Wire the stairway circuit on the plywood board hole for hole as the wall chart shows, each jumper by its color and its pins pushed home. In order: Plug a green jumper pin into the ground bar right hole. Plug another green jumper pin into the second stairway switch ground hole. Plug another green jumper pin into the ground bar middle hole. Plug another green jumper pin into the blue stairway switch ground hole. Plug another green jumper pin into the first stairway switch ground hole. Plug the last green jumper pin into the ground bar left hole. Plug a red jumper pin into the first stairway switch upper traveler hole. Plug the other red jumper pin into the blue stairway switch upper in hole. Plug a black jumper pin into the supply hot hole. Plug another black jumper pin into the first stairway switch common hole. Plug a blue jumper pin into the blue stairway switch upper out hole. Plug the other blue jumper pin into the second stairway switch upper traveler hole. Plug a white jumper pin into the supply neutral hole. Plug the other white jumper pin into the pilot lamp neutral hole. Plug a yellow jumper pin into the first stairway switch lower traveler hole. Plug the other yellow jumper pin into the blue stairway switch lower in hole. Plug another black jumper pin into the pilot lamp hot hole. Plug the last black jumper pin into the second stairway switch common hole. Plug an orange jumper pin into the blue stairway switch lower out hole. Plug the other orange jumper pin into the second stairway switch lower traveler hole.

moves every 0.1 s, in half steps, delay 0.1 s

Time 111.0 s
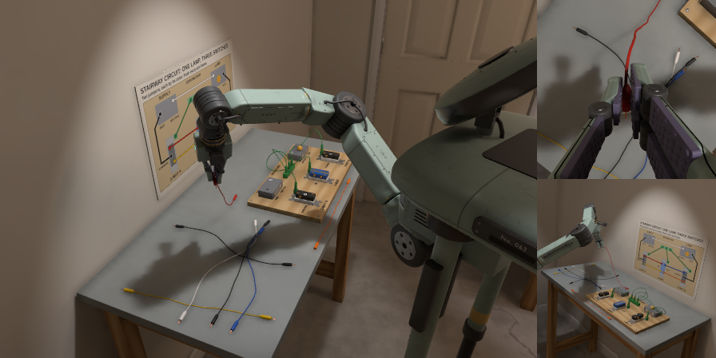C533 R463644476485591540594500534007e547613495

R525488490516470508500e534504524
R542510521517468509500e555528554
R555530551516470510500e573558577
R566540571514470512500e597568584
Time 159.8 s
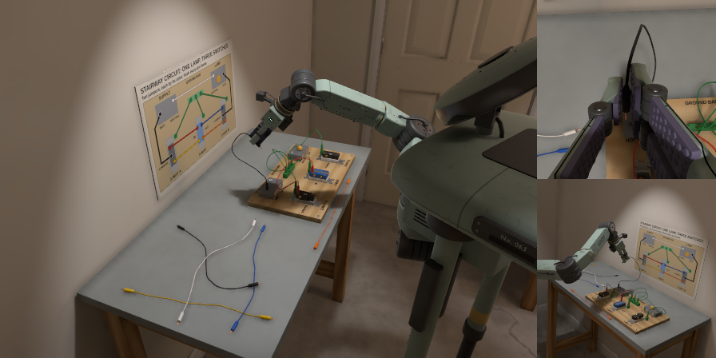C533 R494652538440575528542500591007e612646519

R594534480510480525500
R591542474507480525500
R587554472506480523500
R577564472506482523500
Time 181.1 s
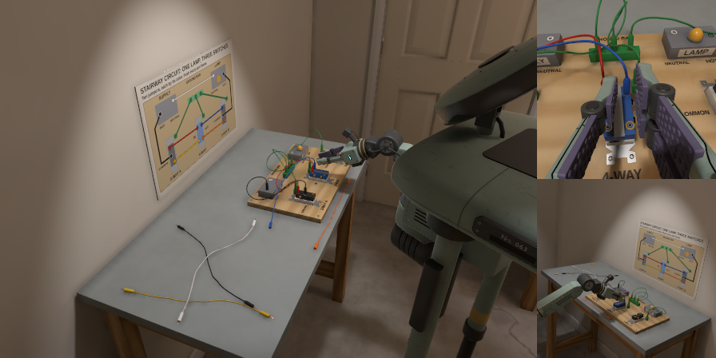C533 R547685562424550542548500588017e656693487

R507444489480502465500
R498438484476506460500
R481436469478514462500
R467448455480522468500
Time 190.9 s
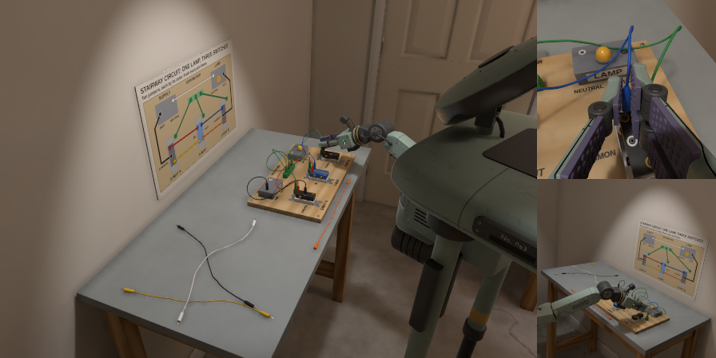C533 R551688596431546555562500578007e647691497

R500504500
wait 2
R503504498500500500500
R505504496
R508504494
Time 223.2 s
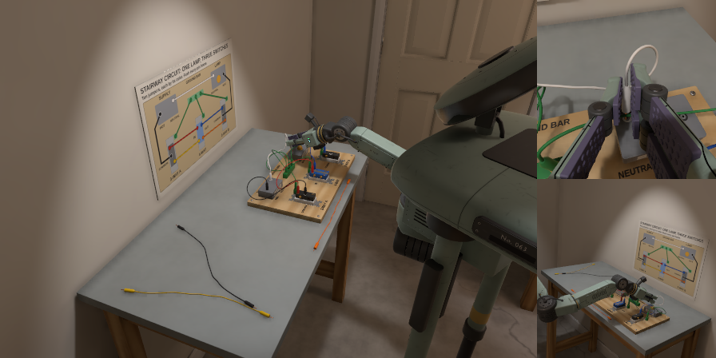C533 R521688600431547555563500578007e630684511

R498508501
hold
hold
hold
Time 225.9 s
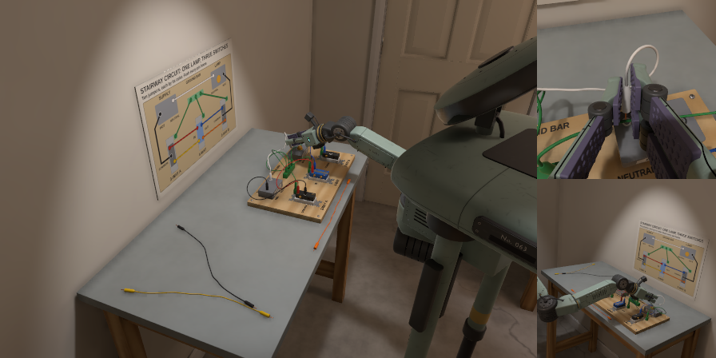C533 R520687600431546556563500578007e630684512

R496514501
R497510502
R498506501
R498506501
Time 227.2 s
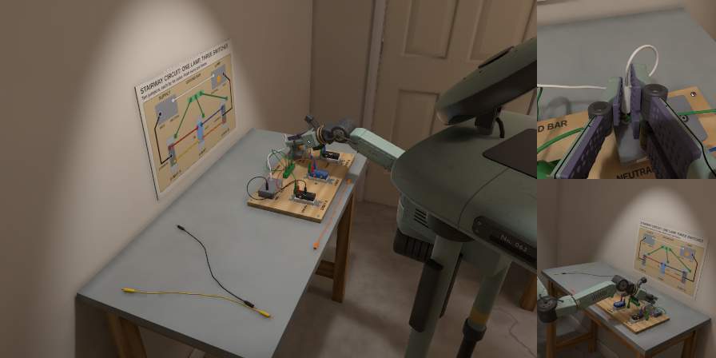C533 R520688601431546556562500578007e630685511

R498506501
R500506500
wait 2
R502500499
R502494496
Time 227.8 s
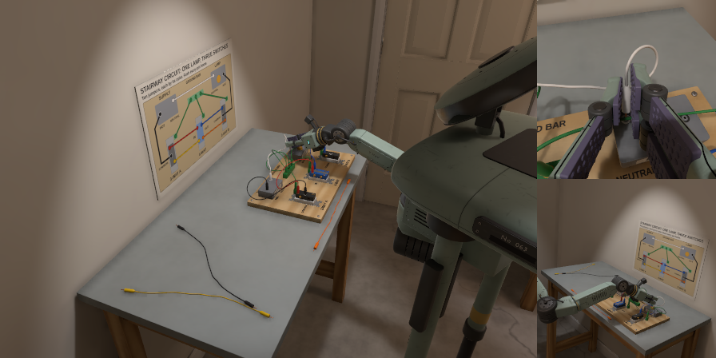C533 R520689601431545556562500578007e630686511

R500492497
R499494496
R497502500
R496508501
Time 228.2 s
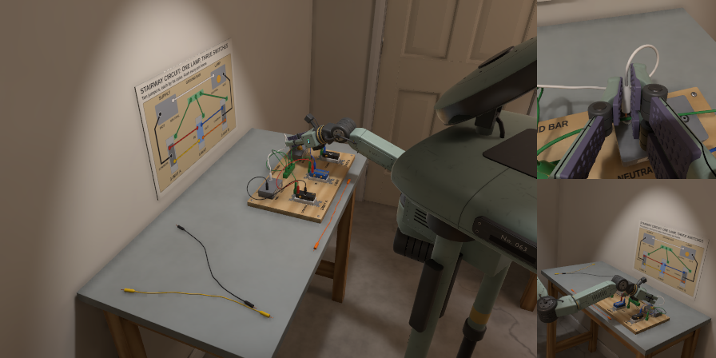C533 R520688600431546556563500578007e630685511

R497508502
R498508501
hold
hold
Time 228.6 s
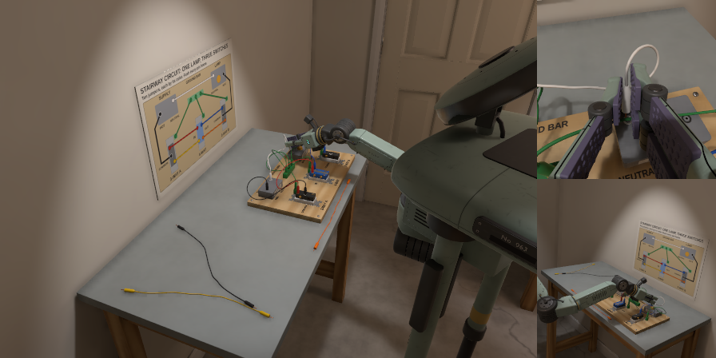C533 R520689600431546556563500578007e630686511

R498502501
R500496500
R503490500
R504486499
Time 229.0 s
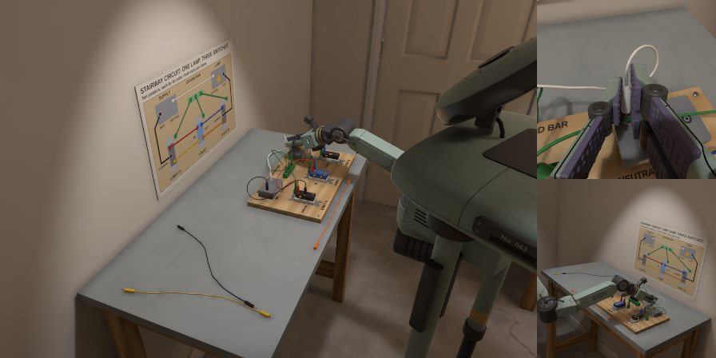C533 R519688600431546556562500578007e630685512

hold
hold
hold
R501504502
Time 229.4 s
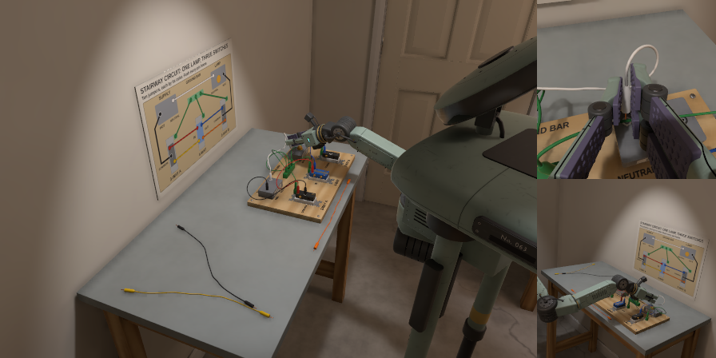C533 R520687600431546556563500578007e630685512

R501508502
R500510503
R498510501
R498508501
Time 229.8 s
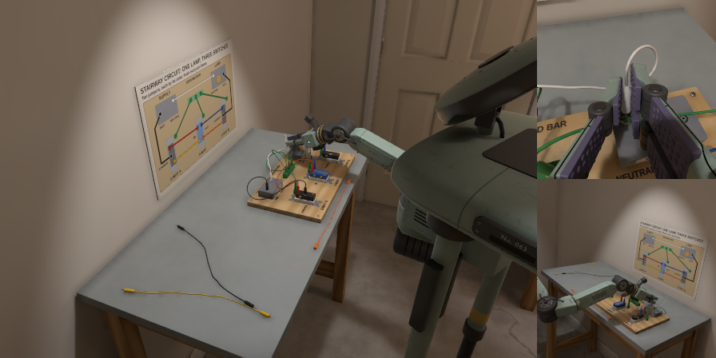C533 R520689601431546556562500578007e630685511

R498506501
hold
hold
R502504499
R505506496
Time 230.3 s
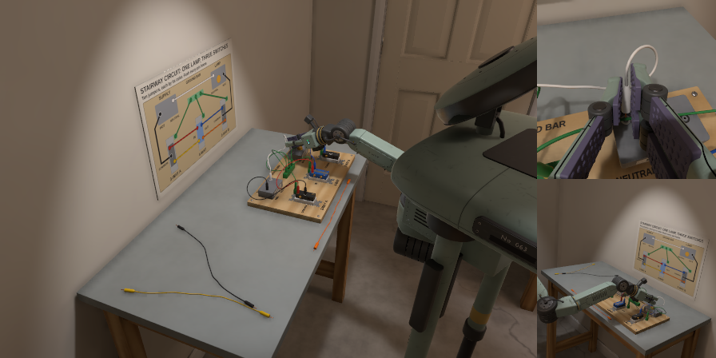C533 R520689601431546556562500578007e630686511

R508504494
R509504493
R509504493
R511506491
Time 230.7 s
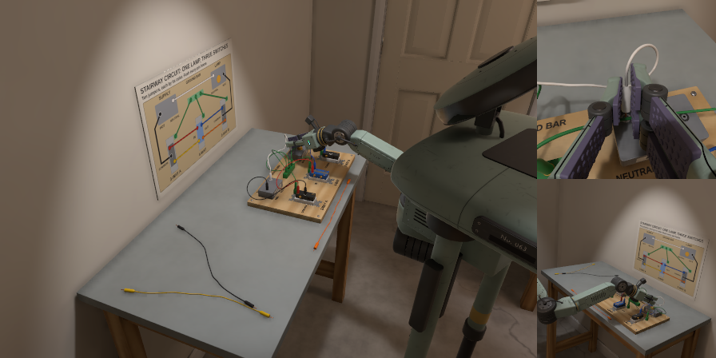C533 R521689600430544556562499578007e631687511

R511506491
R511508491
R508512494
R505516496
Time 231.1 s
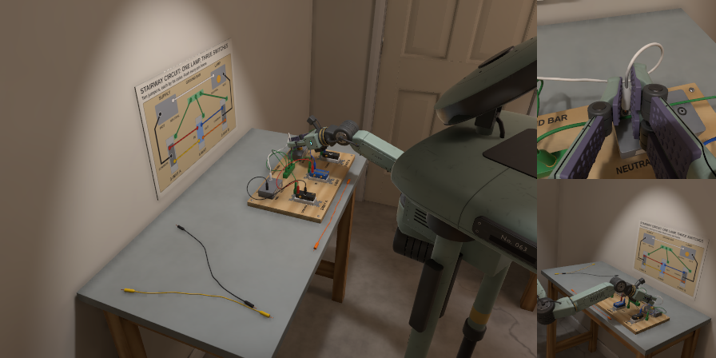C533 R522689599430544556563499578007e632687510

R503520498
R503526498
R502528499
R500528500
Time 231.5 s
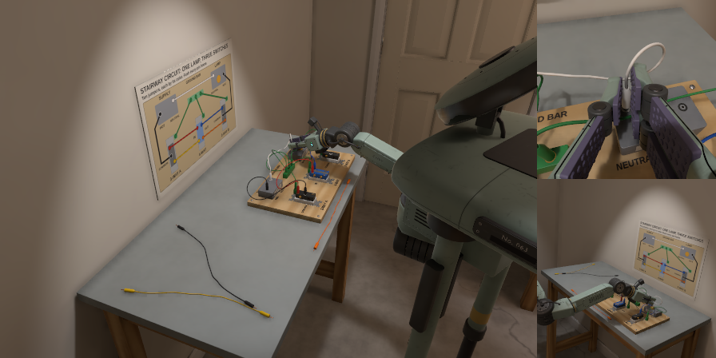C533 R522690599430543557562499578007e632689509

hold
hold
R500520500
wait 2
R500510500
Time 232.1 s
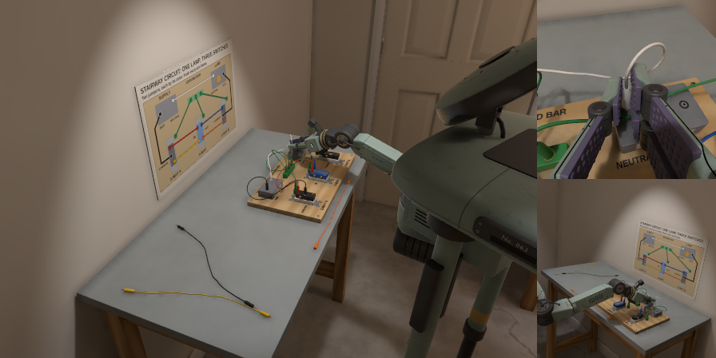C533 R522691599430544557562499578007e633689509

R500502500495500497510
R500502500495500497506
hold
R503498500
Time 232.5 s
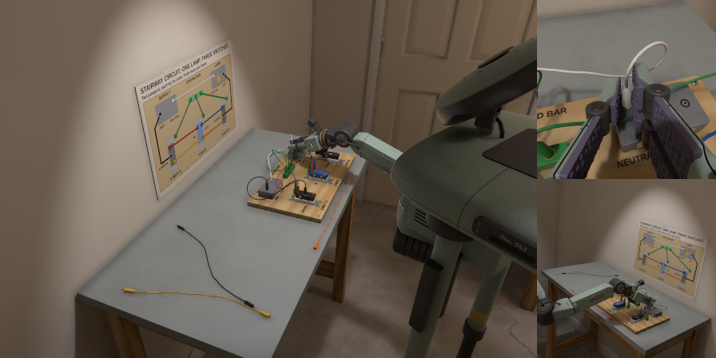C533 R522691598431546555562500578013e632688509

hold
R506496498
R509494493
R517488486
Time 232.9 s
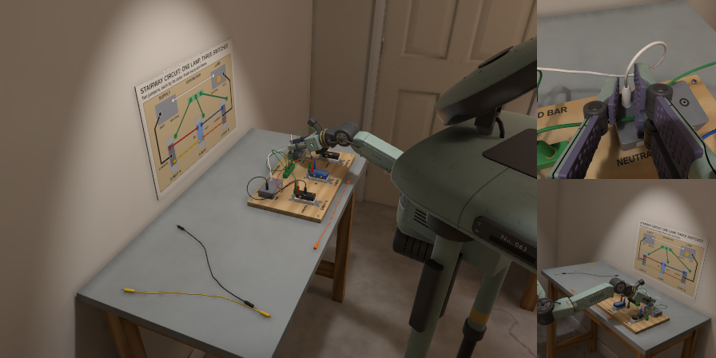C533 R523690598431546555562500578013e633687509

R524482481500500500503
R522480483499500498500
R514484489496500495500
R509478493491500489500
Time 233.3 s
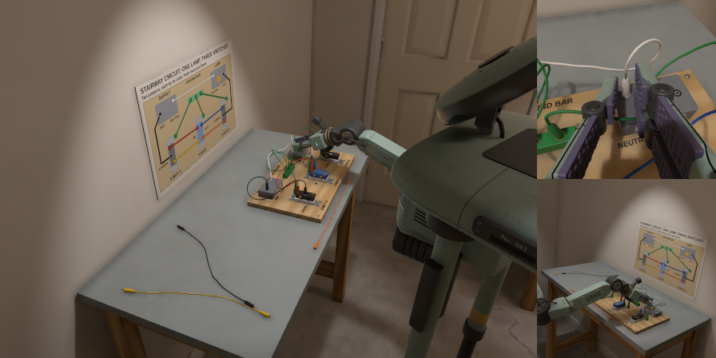C533 R528687595431547555563500578016e637685507

R509468493486500483500
R508456494481500476500
R507448492478500472500
R503446488478500472500
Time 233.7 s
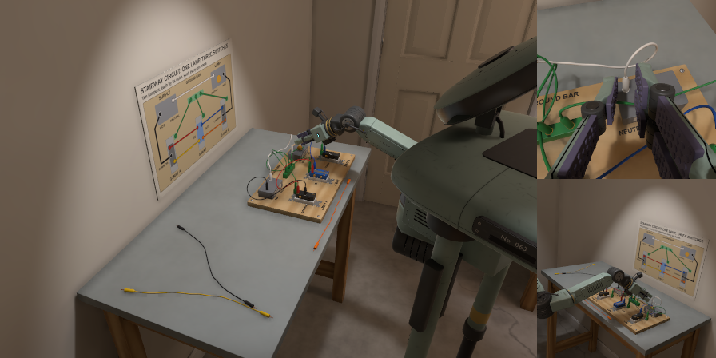C533 R529679594439562550563500578016e633669512

R500448477479498473500
R496452460481498476500
R490458439485498481500
R486470417489498486500
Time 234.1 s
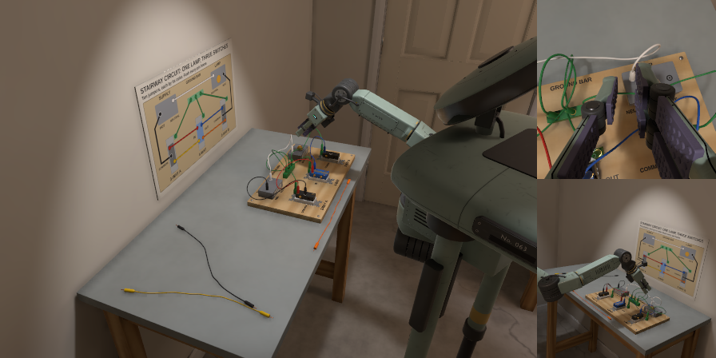C533 R529669587451578539562500578016e627654514

R482480402491496489500
R480490394491496489500
R480498391493496491500
R479502386493496491500
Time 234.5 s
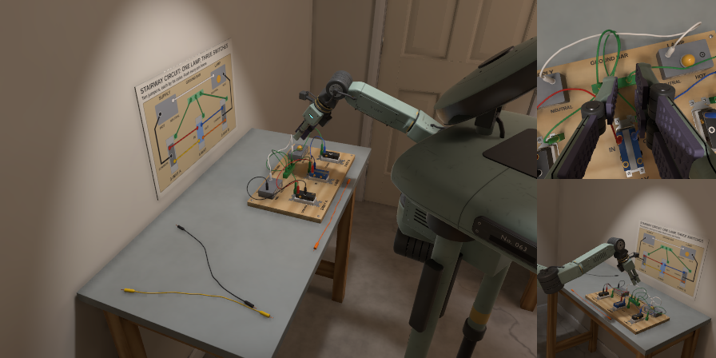C533 R525665566457584533560500580016e629647512

R479502386493496491500
R479500386493496491500
R479502389490496490500
R478502388490496490500
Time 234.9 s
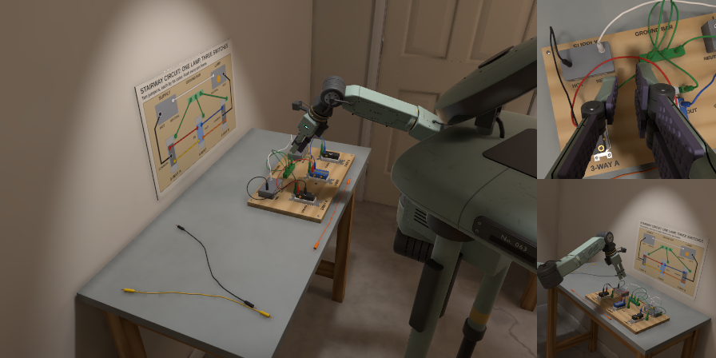C533 R521665543462588528558499581016e628641511

R479502389493496491500
R479502386493496491500
R479502386493496491500
R478500385493494491500
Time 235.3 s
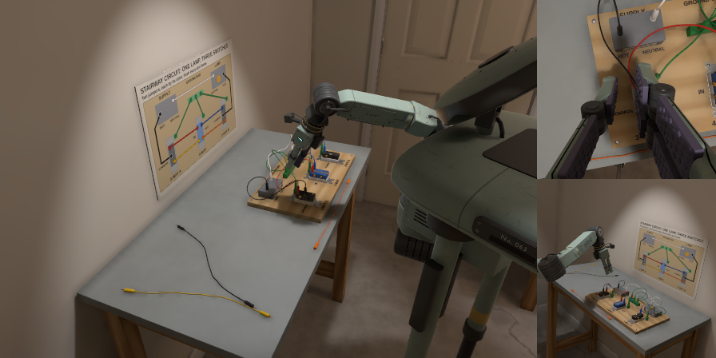C533 R517665519468592523556499583016e622634511

R478500388493494491500
R479500389490496490500e436486515
R478502388490496490500e422500523
R477502386493496491500e417492517
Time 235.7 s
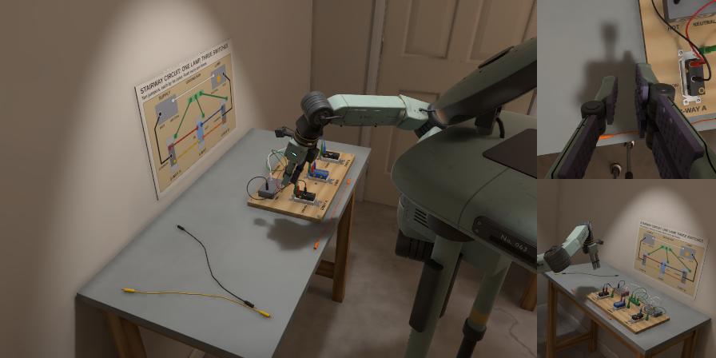C533 R512665496474595517554500584016e609629514

R478500388493496491500e406492513
R481500385493496491500e402486505
R479502389493496491500e407476495
R479502389493496491500e394486492
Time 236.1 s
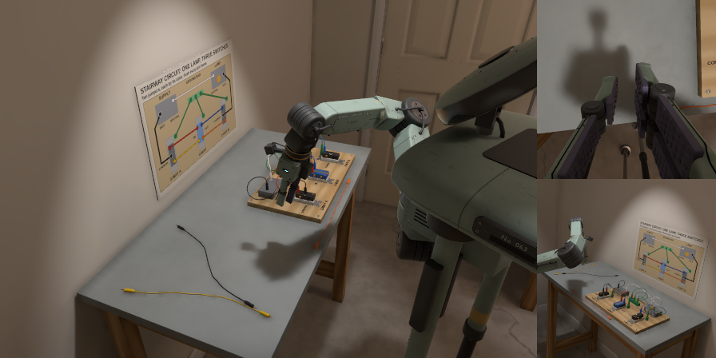C533 R508666472480597513551499586016e590625514

R479506389493496491500e389496488
R480516394493496491500e383510487
R481528398493496491500e390510480
R482542402493496491500e399506472
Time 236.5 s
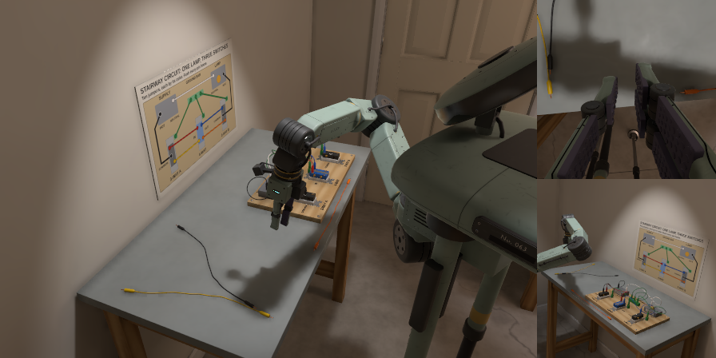C533 R504668449487599508549499587016e566625511

R483554407494496489500e397524472
R484562408494496489500e398534471
R484566411493496491500e410526464
R485560420494496492500e426516464
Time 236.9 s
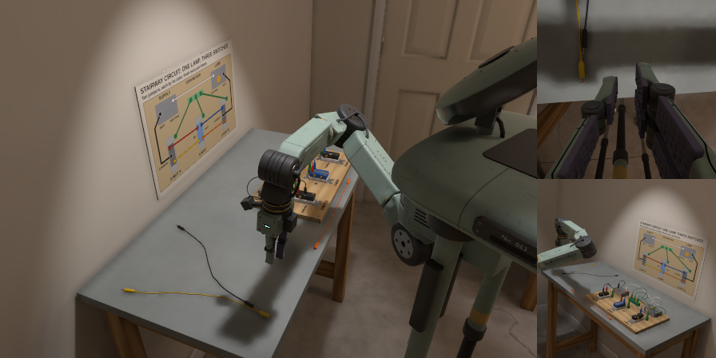C533 R500679429495600504547499588016e545630504

R488550433495498494500
R490538452495498497500
R494524469496498498500
R497510487
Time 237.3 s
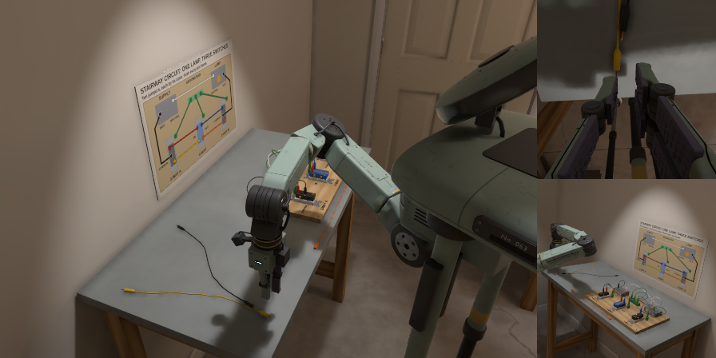C533 R498689417500600501545499589016e535632498

R499502496
hold
hold
hold
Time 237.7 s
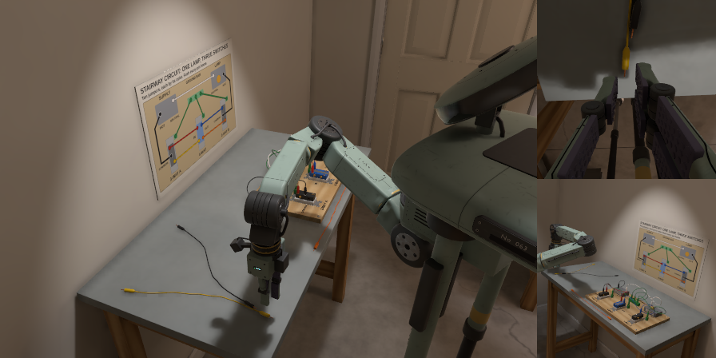C533 R498690415500600500545500589016e534632498

R496508501499502498500
R491520505499504498500
R483534508500508500500
R479546509500510500500
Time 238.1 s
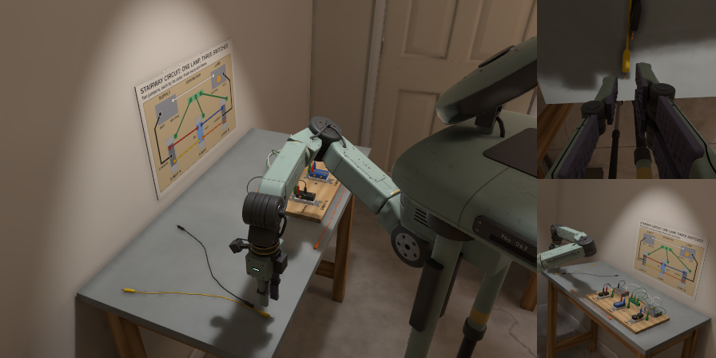C533 R496693416500600500546500589016e534634498

R481548508500508500500
R485544507
R491534505501502502500
R496524501
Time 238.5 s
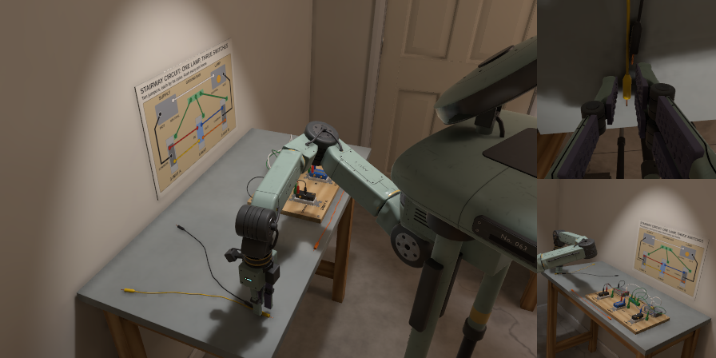C533 R493702418500600500551500586016e532637498

R500516500
R500508500
R500504500
R500504500500500500483
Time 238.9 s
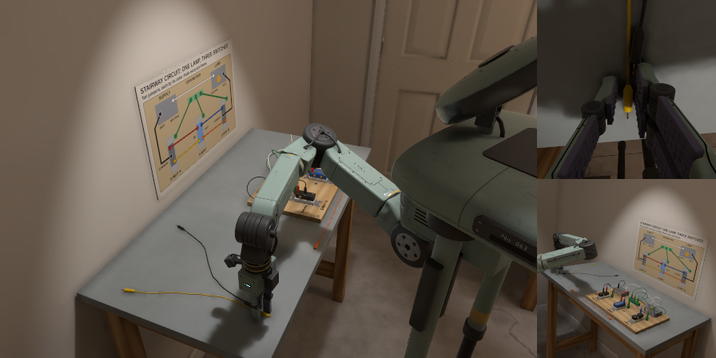C533 R492705418500600500551500586016e532638498

hold
hold
hold
hold
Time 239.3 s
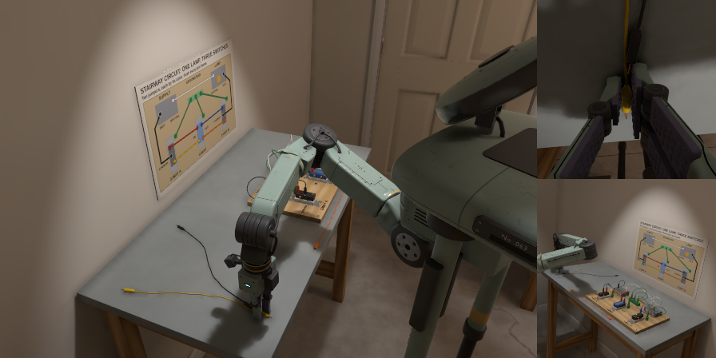C533 R492705417500600500551500586008e532638499

hold
hold
hold
R500500500
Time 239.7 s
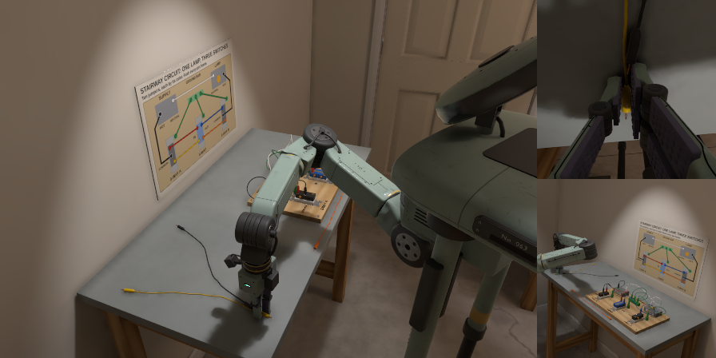C533 R492705418500600500551500586007e532638498

R500492500
R500480500
R500464500
R500456500
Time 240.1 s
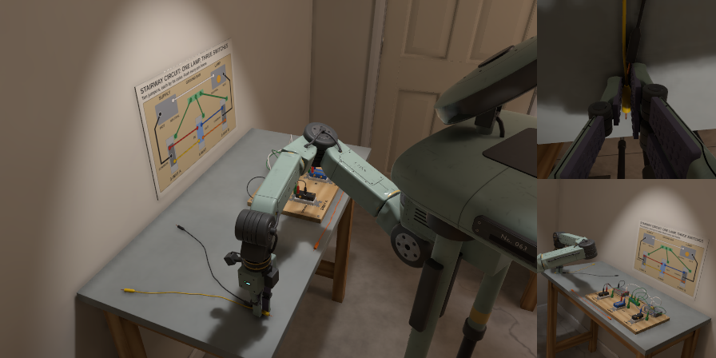C533 R492701417500600500551500586007e533636498

R500460500
R500472500e503496500
R500486500
hold
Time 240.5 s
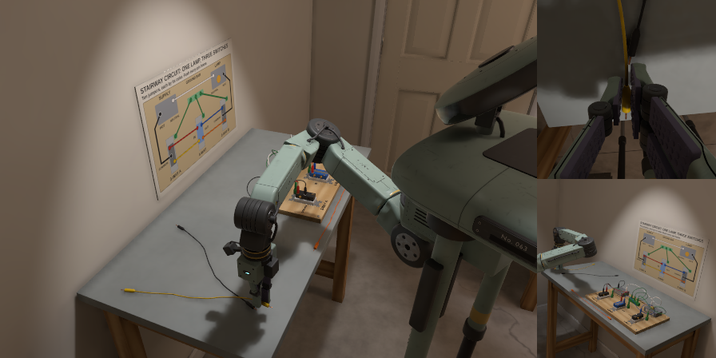C533 R492695418500600500551500586007e533634498

hold
hold
R498488501
R497472505501500504500
R492450509502498509500e510488503
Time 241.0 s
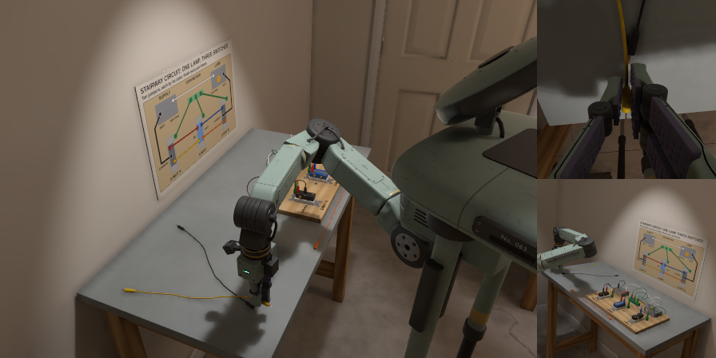C533 R492693418500600500551500586007e534633498

R489432511503496510500e504502505
R482414516501496514500e509498505
R479400519496496518500e523484510
R476392521493496521500e534476514
